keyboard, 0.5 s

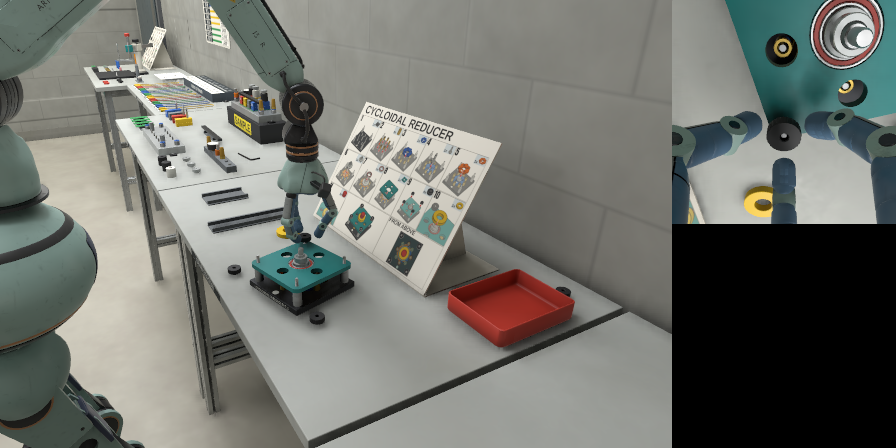R -63 427 894, 0 100 0, -100 0 3, 35, tips 0 -26 146, 22 13 146, -22 13 146. Base. Camera 1305, 0 42 91, 100 0 0

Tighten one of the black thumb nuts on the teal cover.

> a1 f6 e1 x5 thumb 0 4 0 index -4 -2 0 middle 4 -2 0
